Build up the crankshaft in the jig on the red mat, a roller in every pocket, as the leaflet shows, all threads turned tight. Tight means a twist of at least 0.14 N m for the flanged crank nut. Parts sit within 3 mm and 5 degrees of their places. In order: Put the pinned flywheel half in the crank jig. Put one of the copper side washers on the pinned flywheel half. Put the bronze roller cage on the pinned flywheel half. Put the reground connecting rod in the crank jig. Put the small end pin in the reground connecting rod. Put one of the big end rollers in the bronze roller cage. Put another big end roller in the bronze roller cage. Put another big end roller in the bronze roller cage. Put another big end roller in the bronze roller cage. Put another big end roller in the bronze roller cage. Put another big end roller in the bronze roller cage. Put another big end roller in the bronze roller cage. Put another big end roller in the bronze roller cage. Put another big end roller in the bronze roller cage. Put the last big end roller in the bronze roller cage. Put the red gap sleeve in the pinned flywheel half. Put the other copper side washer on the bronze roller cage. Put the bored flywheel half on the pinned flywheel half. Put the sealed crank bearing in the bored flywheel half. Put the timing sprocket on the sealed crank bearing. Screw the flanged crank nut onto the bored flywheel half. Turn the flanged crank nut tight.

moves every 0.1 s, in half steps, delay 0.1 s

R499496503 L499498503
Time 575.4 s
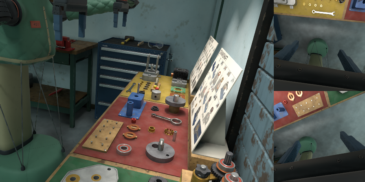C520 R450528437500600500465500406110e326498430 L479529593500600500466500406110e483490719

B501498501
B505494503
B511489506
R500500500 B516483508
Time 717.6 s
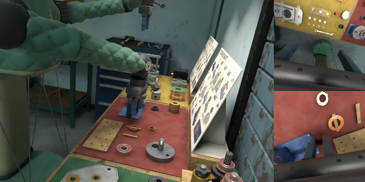C520 R509604474500600500463499407018e421515389 L515529593500600500481500402110e478497712

R500408552e531466522
R505418569500500500500e545468531
R507432586e557470539
R507450601e574476554
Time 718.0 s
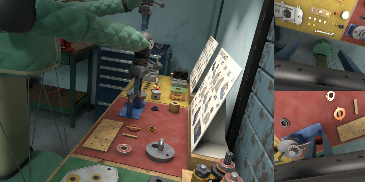C520 R510586485500600500463500407018e425507392 L515529593500600500481500402110e478497712

R504466611e582482563
R507478616e584486567
R507486616
R505496606
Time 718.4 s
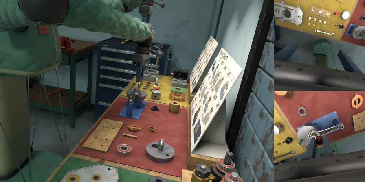C520 R512579511500600499463499407018e443500408 L515530594500600500481500402110e478497712

R504506589
R503520566
R501530545e539518538
R497532525
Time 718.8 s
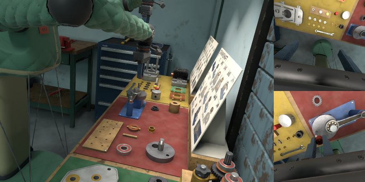C520 R513583526500600499463499407018e454502418 L515530594500600500481500402110e478497712

R498524510
R496514502
hold
hold
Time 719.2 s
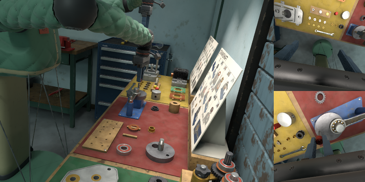C520 R513587528500600500463500407018e455504419 L515529594500600500481500402110e478497712

hold
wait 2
R498498494
hold
hold
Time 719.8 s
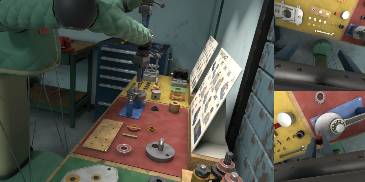C520 R513587528500600499463499407018e455504419 L515530594500600500481500402110e478497712

hold
hold
R497500499
R497504499
R497508499
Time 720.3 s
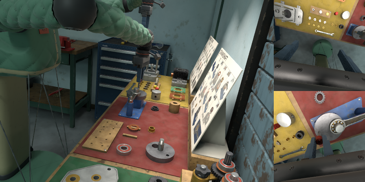C520 R513588528500600499463499407018e455504419 L515530594500600500481500402110e478497712

R497508499
R497508499
R497508499
R497510499
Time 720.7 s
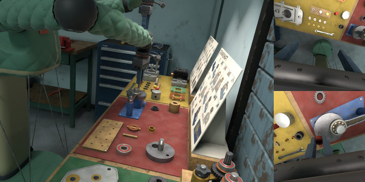C520 R513590528500600500463499407018e455505419 L515530594500600500481500402110e478497712

R497510499
R497508499
R497508499
R497510499
